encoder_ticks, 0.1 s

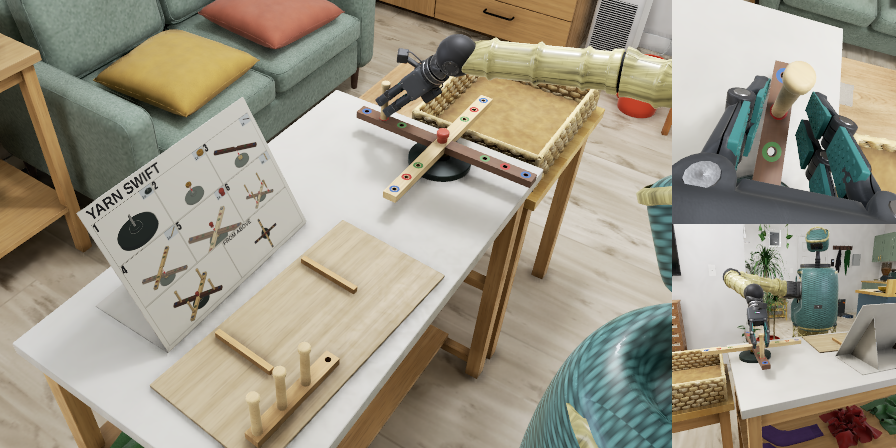R joints 109 47 66 82 91 43 21, 1006 -317 119, 63 20 -75, 29 -96 -1, 38. Torso joints 493. Base. Camera -99 581 1051, 61 -41 -68, -55 -83 1
3291,2580,2794,2977,3087,2532,2282,38,493,0,0,2048

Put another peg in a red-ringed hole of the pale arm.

3333,2612,2793,3028,3086,2564,2297,38,493,0,0,2048
